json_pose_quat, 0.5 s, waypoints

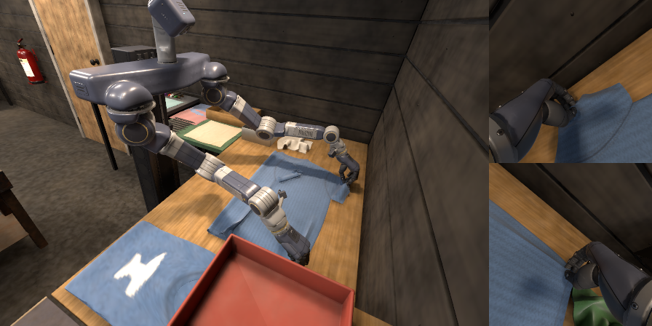R 612 -149 825, 4 0 -100, 100 0 4, 0, tips 16 45 122, 21 59 126, 4 56 125, -12 52 122, -27 54 109. L 712 343 846, 3 0 -100, -100 1 -3, 0, tips 17 -44 122, 21 -58 125, 4 -55 124, -12 -52 122, -27 -54 109. Base. Camera 634 -614 1469, -35 75 -55, 89 45 5
{"right": {"position": [0.612, -0.149, 0.825], "rotation": [0.015, 0.707, 0.707, 0.012], "gripper": 0.000, "thumb": [0.016, 0.045, 0.122], "index": [0.021, 0.059, 0.126], "middle": [0.004, 0.056, 0.125], "ring": [-0.012, 0.052, 0.122], "little": [-0.027, 0.054, 0.109]}, "left": {"position": [0.712, 0.343, 0.846], "rotation": [0.010, -0.705, 0.709, -0.008], "gripper": 0.000, "thumb": [0.017, -0.044, 0.122], "index": [0.021, -0.058, 0.125], "middle": [0.004, -0.055, 0.124], "ring": [-0.012, -0.052, 0.122], "little": [-0.027, -0.054, 0.109]}, "base": [0.000, 0.000, 0.000]}

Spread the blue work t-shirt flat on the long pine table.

{"right": {"position": [0.601, -0.149, 0.844], "rotation": [0.020, 0.707, 0.707, 0.019], "thumb": [0.017, 0.056, 0.117], "index": [0.020, 0.047, 0.122], "middle": [0.005, 0.053, 0.123], "ring": [-0.012, 0.053, 0.122]}, "left": {"position": [0.682, 0.343, 0.895], "rotation": [0.009, -0.705, 0.709, -0.008], "thumb": [0.018, -0.056, 0.117], "index": [0.020, -0.047, 0.121], "middle": [0.005, -0.052, 0.123]}}
